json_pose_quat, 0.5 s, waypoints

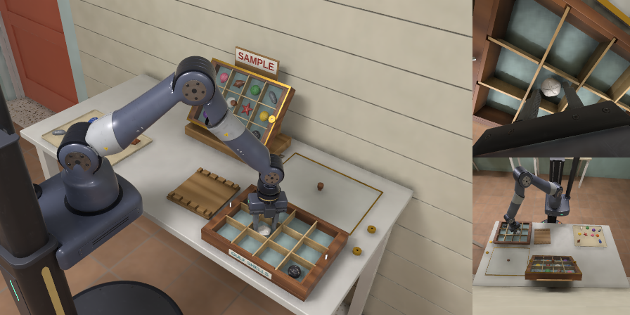R 374 -395 844, 0 0 -100, 71 -70 0, 47. Base. Camera -460 -880 1840, 64 47 -61, 61 -79 3
{"arm": {"position": [0.374, -0.395, 0.844], "rotation": [0.001, -0.923, -0.385, -0.001], "gripper": 0.047}, "base": [0.000, 0.000, 0.000]}

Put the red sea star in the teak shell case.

{"arm": {"position": [0.372, -0.320, 0.887], "rotation": [0.004, -0.923, -0.385, -0.002], "gripper": 0.058}, "base": [0.000, 0.000, -0.001]}
